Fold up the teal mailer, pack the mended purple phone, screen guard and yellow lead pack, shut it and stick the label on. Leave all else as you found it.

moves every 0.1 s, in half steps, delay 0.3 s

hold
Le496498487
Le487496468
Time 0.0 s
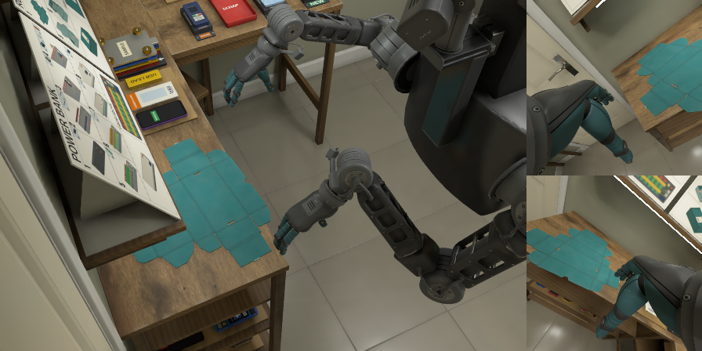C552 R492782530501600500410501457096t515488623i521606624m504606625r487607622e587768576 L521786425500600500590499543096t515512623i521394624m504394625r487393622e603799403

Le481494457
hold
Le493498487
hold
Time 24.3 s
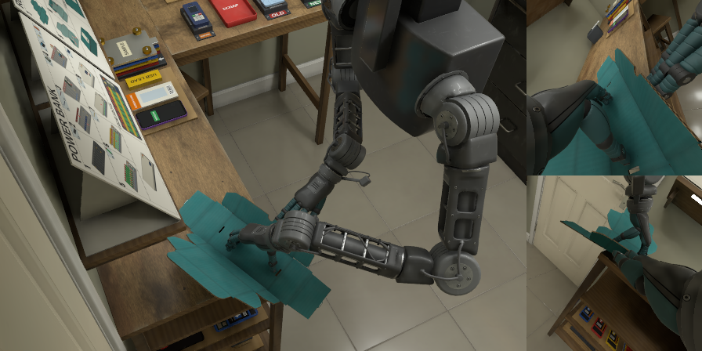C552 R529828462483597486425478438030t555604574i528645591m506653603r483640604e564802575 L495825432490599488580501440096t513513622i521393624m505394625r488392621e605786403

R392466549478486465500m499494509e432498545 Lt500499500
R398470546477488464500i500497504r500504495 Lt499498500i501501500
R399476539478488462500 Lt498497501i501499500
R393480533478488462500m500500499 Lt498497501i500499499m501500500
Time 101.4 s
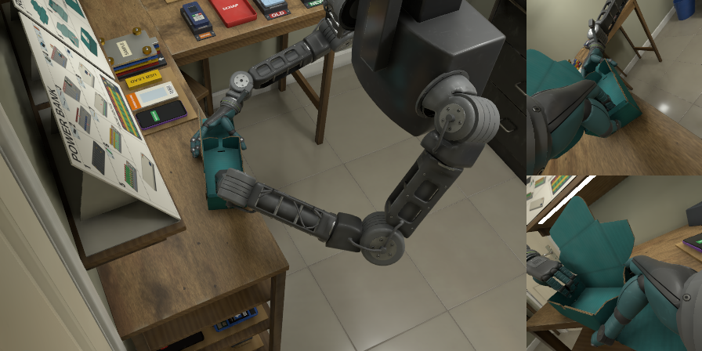C552 R469822513520543412405485471096t519478617i521615618m504616620r487616616e558790608 L477820471486599498514500401004t515461623i520442625m504440622r488441621e568788422

Lt500497499i499502499m501500500
Rt498501501 L504504501500502500500t500500499i499499500m500499500r500499500
L504504501t500502499i500496500m499496500r500496500
L503494500t500505500i500493500m499494500r500494500
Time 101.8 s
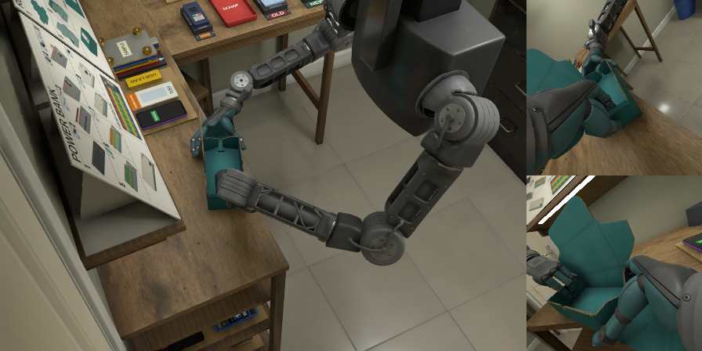C552 R469822514520543412405485471096t517478617i521616619m504616620r487616616e558790608 L477820471486599498515500401006t515462623i521442625m504440623r488441621e568788422

Rt498501500 L499456496503500500500t500510500i500492500m500494501r500493501
Rt498502500 L494426486507500501500t500510501m500497502
L494446472520502502500t500506501m500498502
L497486466528504502500t500502501r499498500
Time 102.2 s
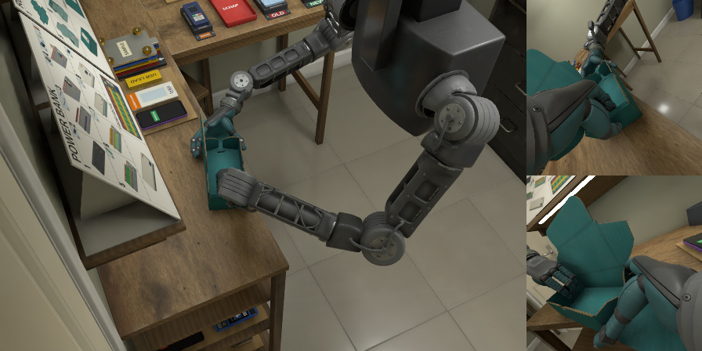C552 R469822513520543412405485471096t515478618i522615619m504616620r487616616e558790608 L478819471486599498514500401016t515467623i521437625m504435623r488436621e568788422

L500514477521504504500
Ri500499500 L498524490509502503500
Rt501500500 L500528497503500500500
L500526500i501499501
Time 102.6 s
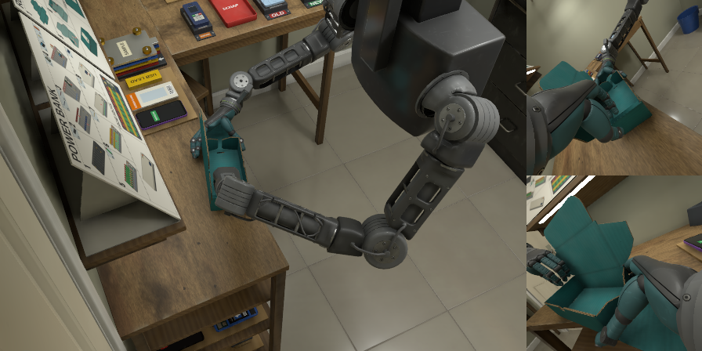C552 R469822513520544412406485471096t514479618i522615619m504616620r487616616e557790608 L477810466485598513512515402027t515475624i520433625m504433625r488432622e568787419

Rt501499500i499500500
Ri499501500 L501508499
L500500500
hold
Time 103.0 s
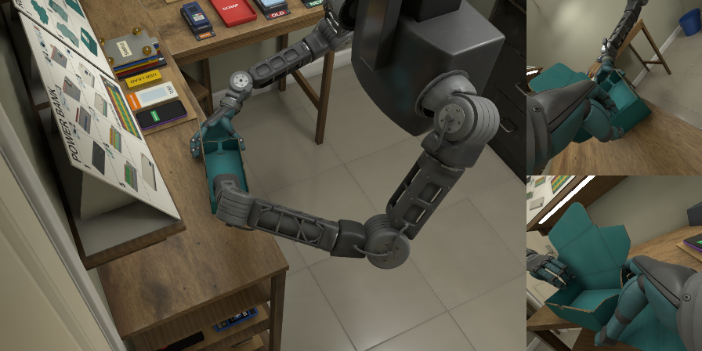C552 R469822513520544412406485471096t515479618i522614619m504616620r487616616e557790608 L477815466484597516511518402028t515475624i521431626m504432625r487431621e570788420

L501496501
L506480500500494500500
L511468497500490500500
L512480487500492500500
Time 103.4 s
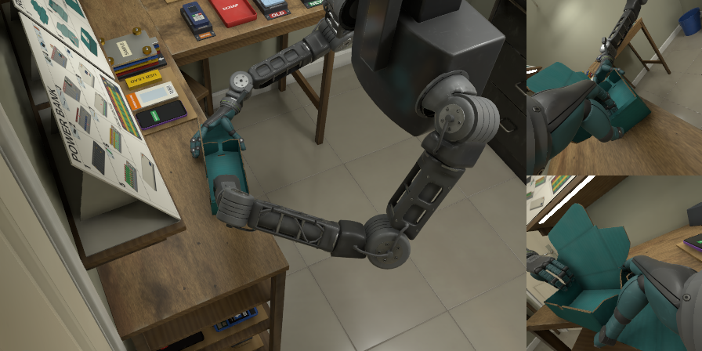C552 R469822513520544412406485471096t515478618i521615619m504616620r487616616e557790608 L477815466484597516511518402028t515475624i521432626m504432625r487431621e570788420

L512500481
L508512486
L503518494
L500524500
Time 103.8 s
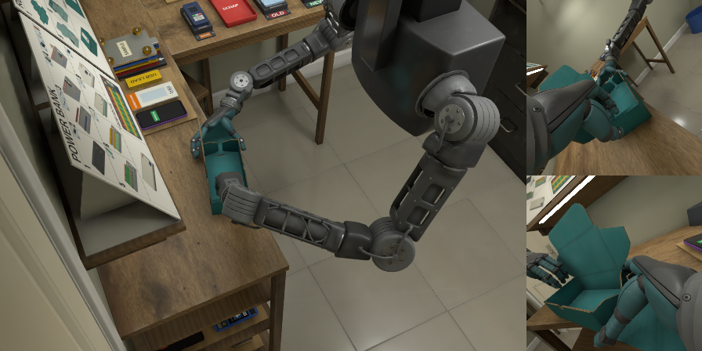C552 R469822513520544412406485471096t515478618i521615619m504616620r487616616e557790608 L479811464483597515516518403028t515475624i521432626m504432625r487431621e572789418

L500528500
L501526499i499502499m500499501
hold
Li499502500m500498502
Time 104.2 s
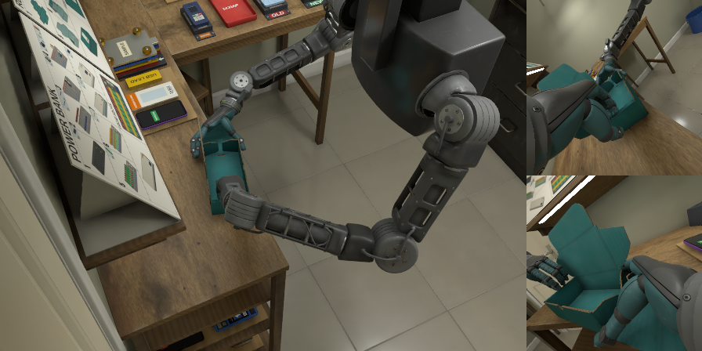C552 R469822513520544412406485471096t515478618i521615619m504616620r487616616e557790608 L479813463482597516516519403028t515475624i521431626m504433624r487431621e574789418

Li500503500m500498503
Rt500498499i500503497m500503498r500503498 L503518500493500496500t500501500i500502500m500496503r500499500
Rt498497498 L503500506486498495500
Rt499496498i500506496m500505497r500505496 L503486514479496493500m500495503
Rt497496497m500504497 L505496530474496495500
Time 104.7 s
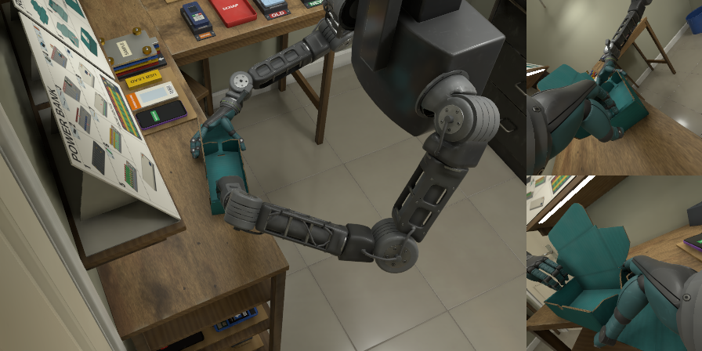C552 R469822513520544412406485471096t515478618i521615619m504616620r487616616e557790608 L479813463482597517516520403028t515475624i521431625m504433624r487431621e574789418

R500498506501502499500t501500500i500501500m500500499r500501500 L502516538476498496500t500499500m501500500r500501500
R496494527508506489500m500499501 L502540527i500499500m500502499
R492490548517510480500t502504502i500492505m500493505r500494504 L500550508496500499500t500498500i500500501m500503499r500504500
R496484562522514485500t501512507i500487508m500489508r500487508 L501536501t501491498i500504499m500505498
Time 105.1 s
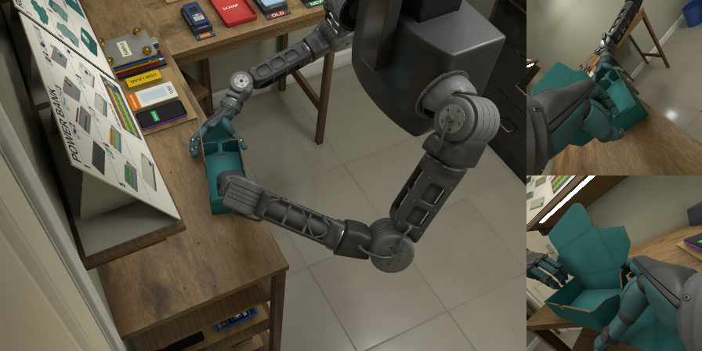C552 R469822513520544412406485471096t514473615i521621615m504621616r487621612e557790608 L480812466485599504518506402030t515476624i521433625m504429627r487430621e571788418

R497482561523516494500i500487507m500488507r500488507 Lt500495500i500505500m500506499r500505500
R501490534513510498500i500487505m500487504r500488505 L500502500t500497500i500505500m500505500r500504500
R500498508t500507503i500488503m500487502r500488502 Lt499499501m500504501
Rt500513503m500490501r500488501 Lt500495499i500503499m500501500
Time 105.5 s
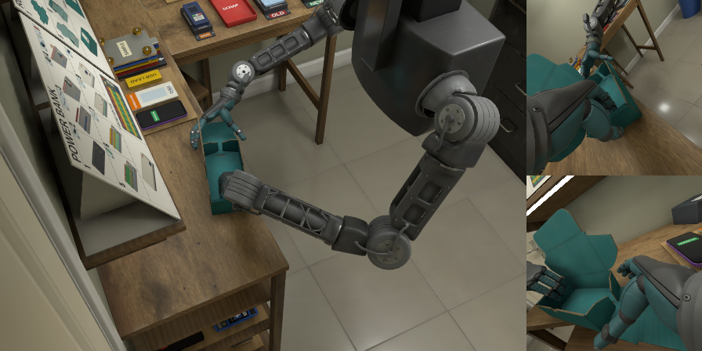C552 R468820523519551416403498477096t515478618i521614620m504615621r487615617e555782619 L480820469487599497518500402024t515472624i521433625m504432625r487434622e571789420

Ri500486500m500488500r500488500 Lt501485495i500508497m500504498r500504500
Rt500509500m500488500r500488500 Lt500498500i500501500m500502500
R501500499t500510500i500489500m500488500r500489500 L500502500t501491497i500505499m500504499r500505500
R500500497t500510500m500488500r500489500 Lt502481492i499512496m500506498
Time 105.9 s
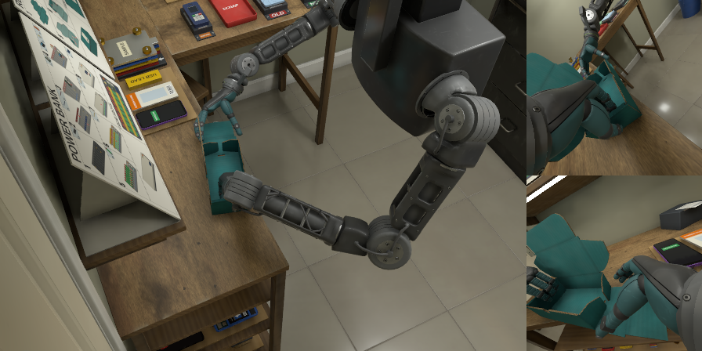C552 R468819527515556418402499481092t515491624i521598625m504598625r487598622e557778623 L480820469486599497518500402015t515468624i521439625m504438625r487438621e571789420

Rt500511500i500495500m500495500r500495500 Lt503474488i499515494m500508497r501505498
Rt500510500i500495500m500496500r500496500 Lt503476489r501506498
Rt500499500i500499500m500499500 Lt503475489i499516494m501507497
R501500499t500507499i500494499m500495499r500498500 Lm501507497r501504498
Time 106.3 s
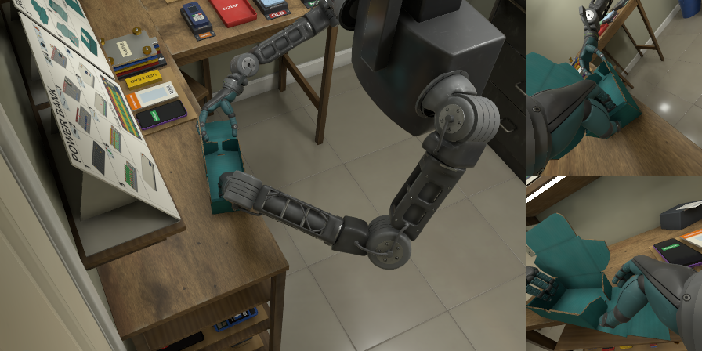C552 R468819527515556419402499481063t515505625i521584625m504583625r487583622e557779623 L480820469486599497518500402005t516462622i521442624m504441624r487441622e571789420

Rt500503500i501498500m500499500 L500502500t503475488r501504498
R500500497t500512499i500493500m500497500 L500506500i500517493
R500500497t499500500i500501500m500501500 L500510500
Rt500498500i500502500 L500512500
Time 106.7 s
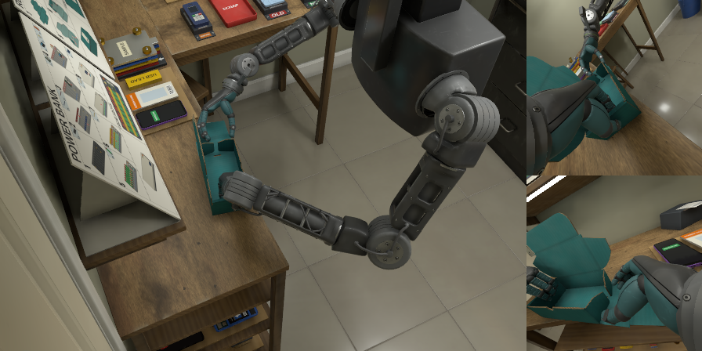C552 R468819527515556419402499481052t515512625i520579625m504579625r487580622e557779623 L480820469486599497518500402004t516461623i520442625m505442624r487443621e571789420

R501500499t500496500 L503516500
hold
R501500499
hold
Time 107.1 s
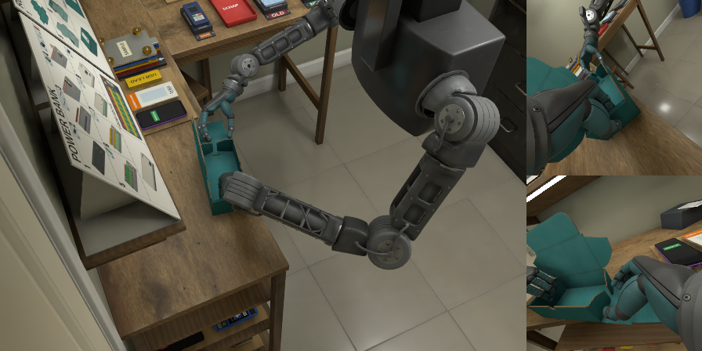C552 R468819526516556419402500481045t515517624i521577625m504578625r487579622e557779622 L480820469486599498518500402004t516461622i520442625m505442624r488443621e571789420

Lt502476489r500503499
hold
hold
hold
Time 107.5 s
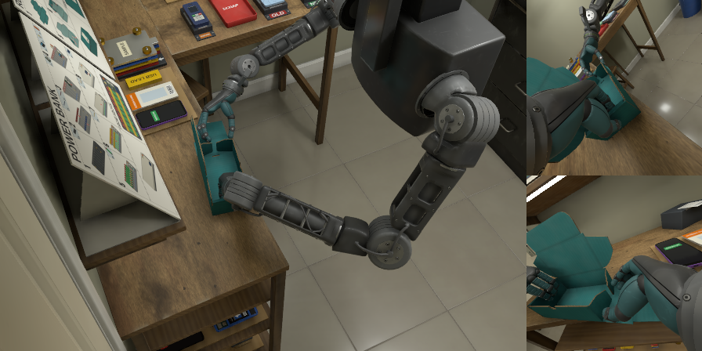C552 R468819526515556418402499481048t515515624i521578625m504578625r487579622e557779622 L480821469486599498518500402004t516461622i520442625m505442624r488443621e572789420

hold
R500500503
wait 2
R499500499
R486502486501492499500
R473504474501484499500
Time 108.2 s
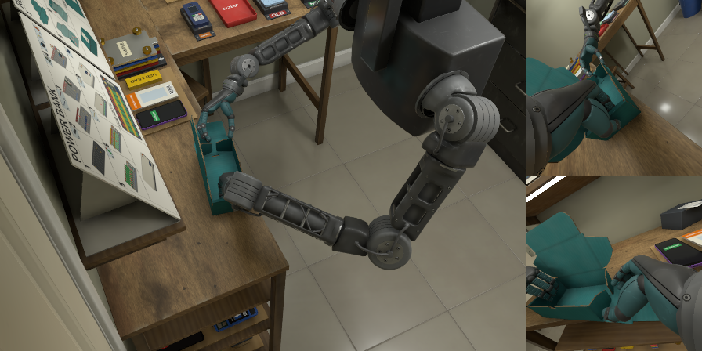C552 R468819526515556418402499481048t515515624i521578625m504578625r487579622e557779622 L480821469486599498518500402004t516461622i520442625m505442624r487443621e572789420

R481502465500488500500
R504502462
R515502462
R513500460
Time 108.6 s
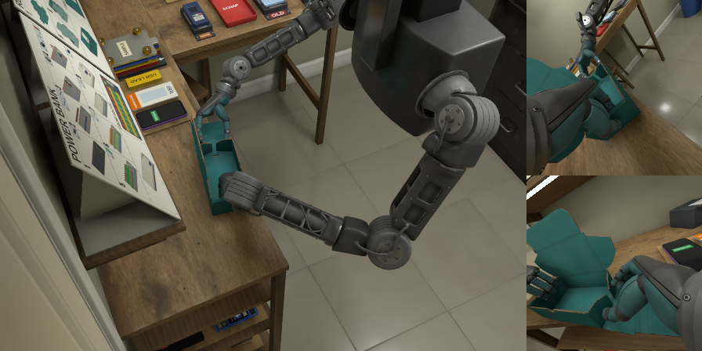C552 R464819522522556420403500474048t515515624i521578625m504578625r487579622e550780621 L480821469486599498518500402004t516461622i519442625m505442624r487443621e571789420

R513500460
R513500463
R511500474t501497500 Lt501476489i500518492m500506498r500502499
R507500490t502496501m500503501 L503514500
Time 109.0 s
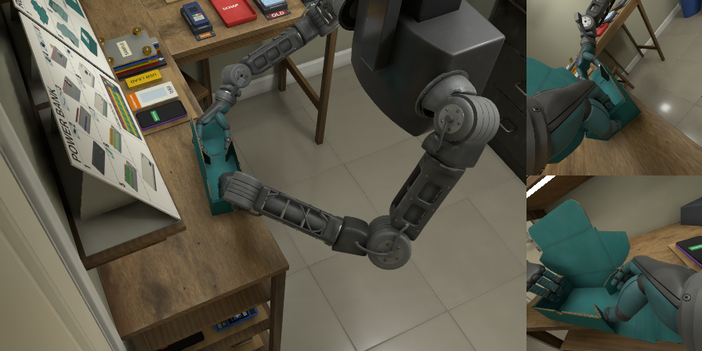C552 R466820514522556420404500474046t514517624i521578625m504578625r487579622e548784618 L480821469486599498518500402004t516461623i519442625m505442624r487443621e571789420

R498500523t502495501m500504501 L503510500
R488500553m500505501 L501506499
R481498568t500495500 L500502500
R486496567500496506500t500495500i500502500m500502500r500502500 L500498500
